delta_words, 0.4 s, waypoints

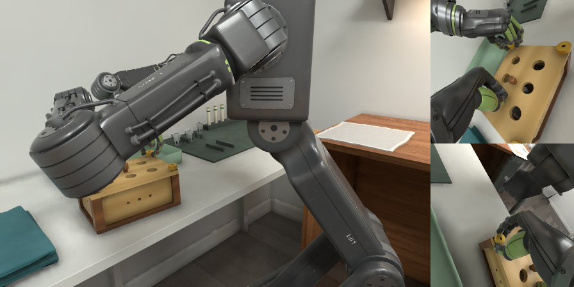R -209 310 890, 0 100 0, 98 0 -19, 20, tips 16 30 124, 24 66 126, 7 64 126, -10 40 66, -21 39 60. L -285 312 749, 0 100 1, 5 1 -100, 0, tips 13 -43 123, 18 -50 125, 4 -48 124, -10 -43 56, -22 -41 51. Base. Camera 1192, -1 31 95, 100 3 0

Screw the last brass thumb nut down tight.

R down 1 away 1 cw 25 close 17t501510497i499493498m500493497r500500497l501500497 L down 6 near 1 tipaway 0t506475488i502513494m501510494r500500500l500500500 B500500500
